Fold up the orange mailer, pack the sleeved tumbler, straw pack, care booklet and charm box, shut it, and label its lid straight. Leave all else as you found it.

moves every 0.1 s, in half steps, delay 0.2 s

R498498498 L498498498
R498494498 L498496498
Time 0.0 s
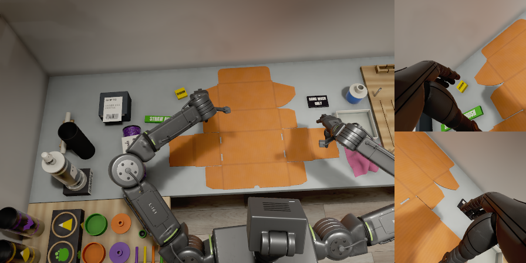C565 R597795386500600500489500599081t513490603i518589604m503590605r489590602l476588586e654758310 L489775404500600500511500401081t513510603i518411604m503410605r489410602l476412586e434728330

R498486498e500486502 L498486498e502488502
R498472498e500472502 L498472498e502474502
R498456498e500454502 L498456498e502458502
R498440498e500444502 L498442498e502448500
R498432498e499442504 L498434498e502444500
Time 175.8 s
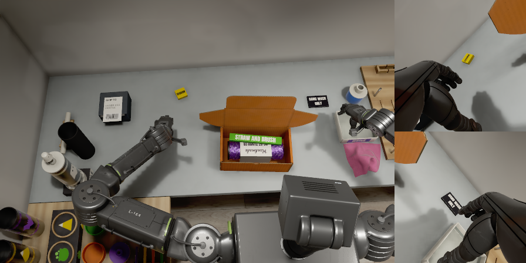C565 R620796398500600500476500597076t513494604i518581607m503585605r490585602l477585588e664735311 L454793391501600503502503400068t512501605i517421605m503421606r490420602l477421590e416722306

R487534569500518498500e460532563 L510542633498464502500
R483532568502516498500e455530566 L538540631500466502500
R481532568502516498500 L562538624500468502500
R480532567502516500500 L581538618502472500500
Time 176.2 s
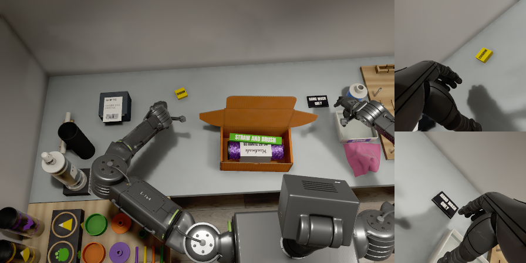C565 R618801409500600499486501599076t513494604i518581607m503585605r490585602l477585588e659740321 L451800411500600500521500402068t512501605i517421605m503421606r490420602l477421590e424722324

R482528555502514500500 L578532594502478500500
R488518536 L556522561502486500500
hold
hold
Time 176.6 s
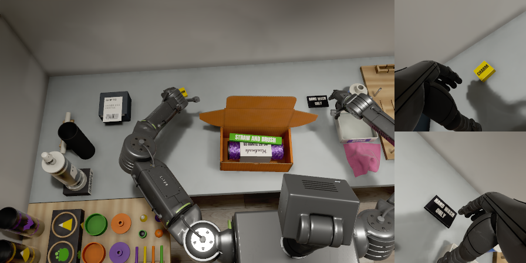C565 R615806419499600499494501600076t513494604i518581607m503585605r490585602l477585588e652744330 L460806429500600499534499406068t512501605i517421605m503421606r490420602l477421590e442727341

hold
hold
hold
hold
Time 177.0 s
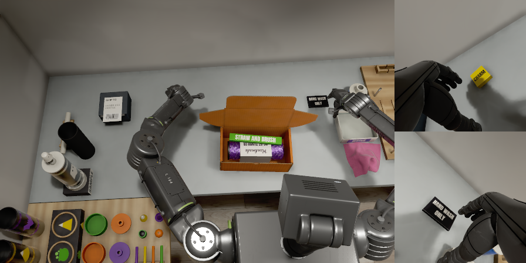C565 R615807421500600500496500600076t513494604i518581607m503585605r490585602l477585588e650745331 L463806431500600500537500407068t512501605i517421605m503421606r490420602l477421590e447730345

R498498498
L503498497
hold
hold
hold
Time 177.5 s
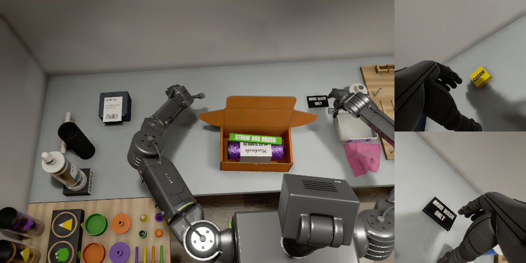C565 R615807421500600500496500600076t513494604i518581607m503585605r490585602l477585588e650746331 L463806431500600500536500407068t512501605i517421605m503421606r490420602l477421590e447730345

hold
B501500500
B508503498
B519507496
B530512494
B534513493
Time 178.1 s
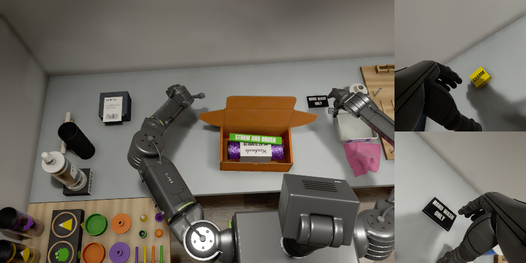C565 R615807421499600500496500600076t513494604i518581607m503585605r490585602l477585588e649746332 L463806432500600500536500407068t512501605i517421605m503421606r490420602l477421590e447730346

B530511494
B519507496
hold
hold
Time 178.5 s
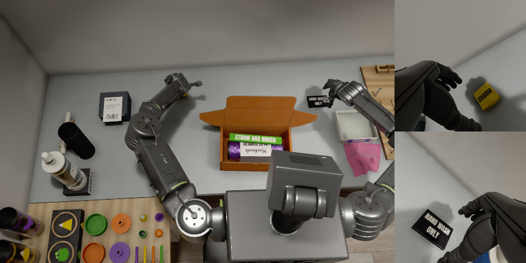C565 R612808434500600499498501600076t513494604i518581607m503585605r490585602l477585588e645746343 L461808447500600499535499406068t512501605i517421605m503421606r490420602l477421590e444730360

hold
hold
hold
hold
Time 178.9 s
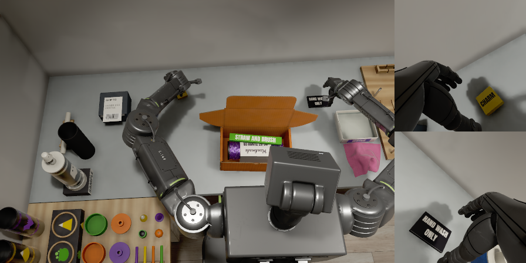C565 R612806433499600501498499600076t513494604i518581607m503585605r490585602l477585588e645745344 L461805447500600500534500406068t512501605i517421605m503421606r490420602l477421590e442729362

hold
hold
hold
hold
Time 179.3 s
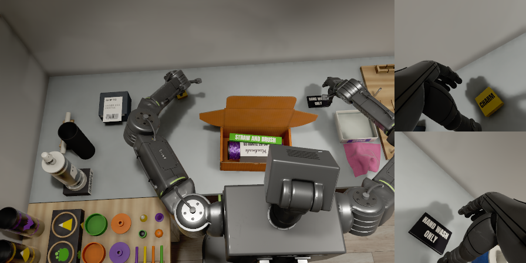C565 R612807434500600500498500600076t513494604i518581607m503585605r490585602l477585588e645746344 L461807448500600500534500406068t512501605i517421605m503421606r490420602l477421590e443730362

hold
R492524509 L504526509
R484550517 L510550519
R479572524 L515574528
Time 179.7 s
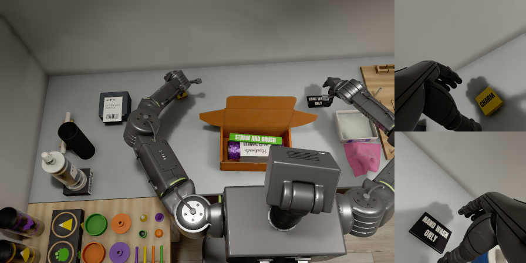C565 R612807434500600500498500600076t513494604i518581607m503585605r490585602l477585588e645746344 L461806448500600500534500406068t512501605i517421605m503421606r490420602l477421590e443730362

R478582528500498498500 L514584530
R481582523 L512584521
R487576514 L508578512
R493562505 L503564503
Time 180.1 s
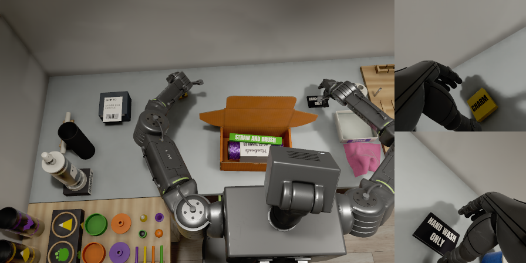C565 R610816437500600500498500600076t513494604i518581607m503585606r490585602l477585588e640750348 L463816452500600499534499406068t512501605i517421605m503421606r490420602l477421590e450737365

R496546499 L501548496
R498528498 L499528496
hold
hold
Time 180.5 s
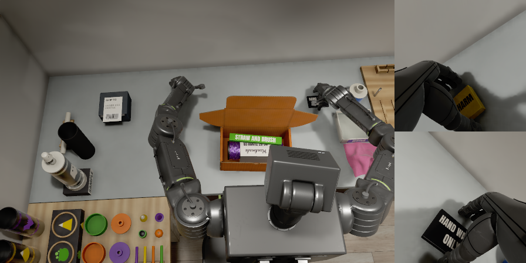C565 R608827439500600500497500600076t513494604i518581607m503585606r490585602l477585588e634755350 L463827454500600499534500406068t512501605i517421605m503421606r490420602l477421590e459747366

Ri500506498
L501500494
Ri500504498
Ri500502499
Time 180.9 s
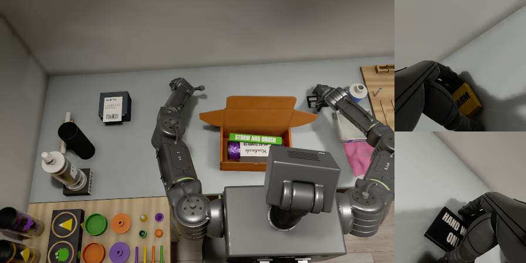C565 R608829439500600500497500600076t513494604i518581607m503585605r490585602l477585588e633756350 L463828454500600500534500406068t512501605i517421605m504421606r490420602l477421590e460749366

hold
Rt500504500m500498500r500496500 Lt500499500i500503500m500503500r500503500l500504501
Rt500506500i500501499m500495500r500494500l500498501 Lt500496500i500505500m500505500r500505500l500506502
Rt500506500i500501499r500494500 Li500505500r500505500l499505501
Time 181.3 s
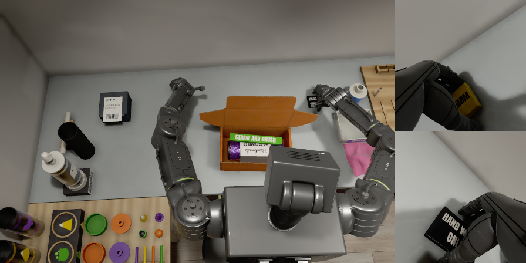C565 R608829439500600500497500600076t513494604i517581607m504585605r490585602l477585588e633756350 L463828454500600500534500406068t512501605i517421605m503420605r490420602l477421590e460749366

Rt500506500i500502499m500495500r500494500l500498501 Lt500497500i500505500m500505500r500505500l499503500
Rt500506500m500495500r500494500l500498501 Lt500497500i500505500m500505500r500505500l499500499
Rt500506500m500495500r500494500 Lt500497500i500505500m500505500r500505500l499499499
Rt500506500i500507498m500495500r500495500l500498501 L499498496t500497500i500505500m500505500r500505500l499498498
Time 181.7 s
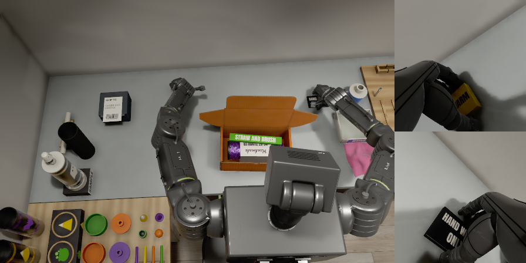C565 R608829439500600500497500600065t513502604i517580607m504580605r490577602l477583589e633756350 L464828454500600500534500406059t513497605i517428605m503424605r490427602l478431593e460749366

Rt500505500m500495500r500495500l500497501 Lt500497500i500505500m500505500r500505500
Rt500505500m500495500r500495500l500497501 Lt500497500i500505500m500505500r500505500
Rt500499500m500495500r499500500l500497501 Lt500497500i500505500m500505500r500505500l500502499
Rm500495500r500501500l500494502 Lt500496500i500505500m500505500r500505500l500505500
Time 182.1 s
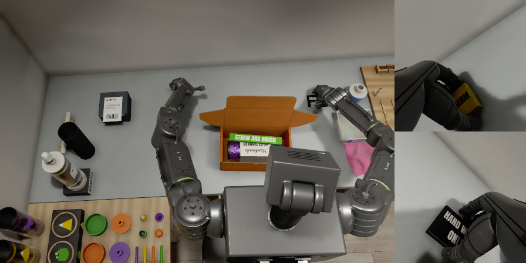C565 R608829439500600500497500600059t513508604i517584606m504575605r490571602l477579590e633756350 L463828454500600500534500406050t513494605i517433605m503429605r490433602l477431592e460749366

Rt499499500m500495500l500491501 Lt500496500i500505500m500505500r500505500l500506500
Rm500498500 Lt500501500i501500500m500505500r500505500l500506500
Rt500506500i500501500m499500500r500503500l500503500 Lm500505500r500499500l500505500
Rt500511500i500498501m500499500 Lm500505500l500505500
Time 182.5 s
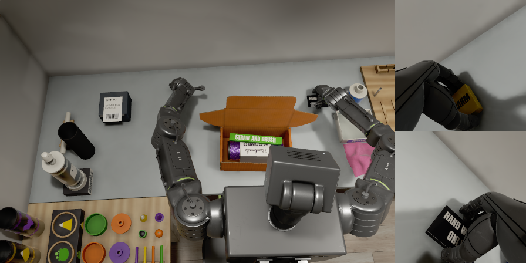C565 R608829439500600500497500600060t513506604i517585606m504572605r490572602l477571592e633756350 L463828454500600500534500406043t513492605i517436606m504436605r490438602l477436592e460749366

Rt501514499i500496501m500498500 Lm500502500l500505500
Rt500511499m500496500r500499500l500501500 Lt500495500i500503500m500500499r500501500l500501500
Ri500497500m500493499r500498500l500499500 Lt500489499i499505499m500501499
Rm500490499 Lt501486499i499507499m500502499
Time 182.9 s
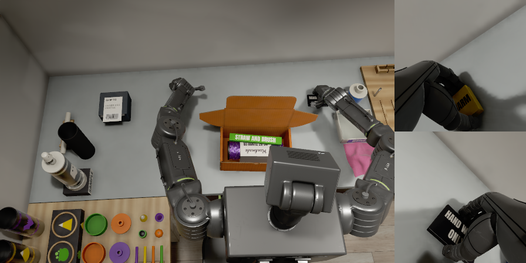C565 R608829439500600500497500600054t514511604i517581607m503574605r490574602l477575592e633756350 L463828454500600500534500406044t513494605i518436605m503439605r490437602l477442592e460749366

Rt499509499m501490499r500498500 Lt500489499m500504499r500502500
Ri500502499 Lt500488499i500508499m500507499l500502500
hold
Lr500502499
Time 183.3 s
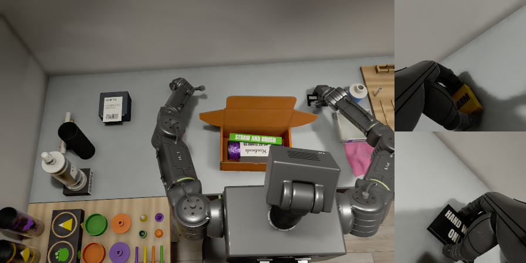C565 R608829439500600500497500600052t514511604i517577607m503573605r490573602l477574592e633756350 L463828454500600500534500406041t513491605i518437605m503438605r489439602l477441592e460749366

hold
hold
hold
hold
L499498494
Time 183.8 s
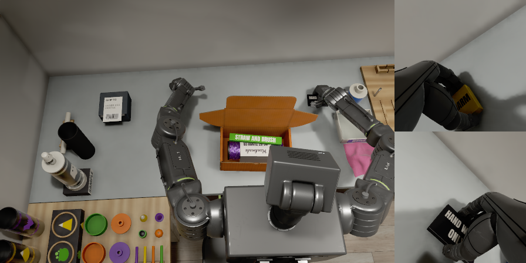C565 R608829439500600500497500600052t514511604i517577607m503573605r490573602l477574592e633756350 L463828454500600500534500406040t513491605i518438605m503439605r489439602l477443592e460749366

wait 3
R498500498
hold
hold
R498468498 L501466496
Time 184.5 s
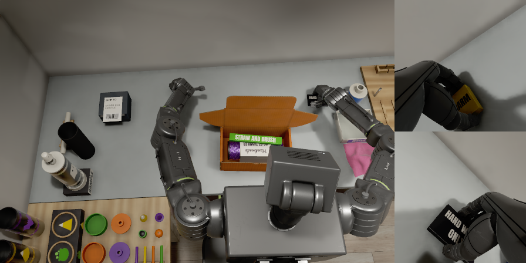C565 R608829439500600500497500600052t514511604i517578607m503573605r490573602l477574592e633756350 L463828454500600500534500406040t513491605i518438605m503439605r489439602l477443592e460748366

R498436498 L501434496e464446505
R498406498e529456498 L499404496e450426504
R498392498 L499394494t499487499m500505499r500500501e453422500
R499390496 L499390494
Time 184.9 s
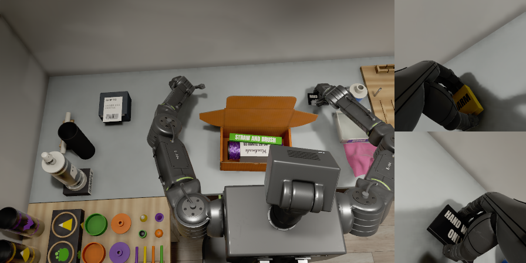C565 R608824440500600500497500600051t514511604i517577607m503573605r490573602l477574592e635755350 L463823454500600500534500406040t513491605i518438605m503439605r489439602l477443592e457746366

R498394498 L499396496
R500422498 L501422496r500502499
L501454496
Rt498509499i500502499m500492499
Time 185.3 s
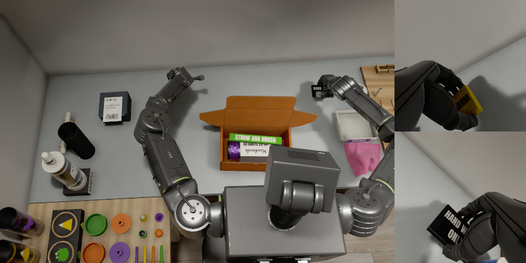C565 R608807439500600500497500600051t514511604i517577607m503573605r490573602l477574592e640748349 L463807454500600500534500406040t512491605i518438605m503439605r489439603l477443592e450734365

hold
hold
hold
hold
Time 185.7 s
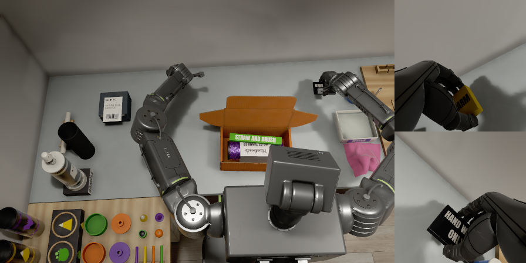C565 R608804439500600500497500600051t513511604i517576608m503573605r490573602l477574592e641745349 L463804453500600500534500406040t512491605i518438605m503439605r489439602l477443592e448730365

R499498496
hold
R499496496
hold
Lt501486498r500501500
R498498498
hold
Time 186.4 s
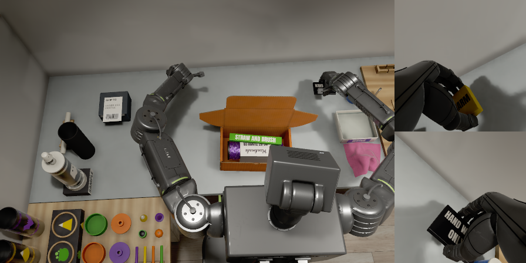C565 R608804439500600500497500600051t513511604i517576608m503573605r490573602l477574592e641745349 L463804453500600500534500406040t512491605i518438605m503439605r489439602l477443592e448730365

hold
R498494498 L498492498
R498480498e497482503 L498480498e505484503
R498462498e497466503 L498462498e503466503
R500448498e497452503 L499448496e503454503
